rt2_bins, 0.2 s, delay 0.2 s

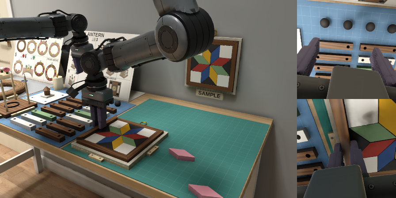R 119 -57 843, 0 0 -100, -2 -100 0, 16. L 326 186 940, 16 -2 -99, -11 -99 0, 94. Base. Camera -453 -603 1219, 80 49 -35, 52 -85 -1

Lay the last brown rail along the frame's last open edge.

0 128 128 126 128 128 128 233 128 128 128 128 128 128 0 128 128 128
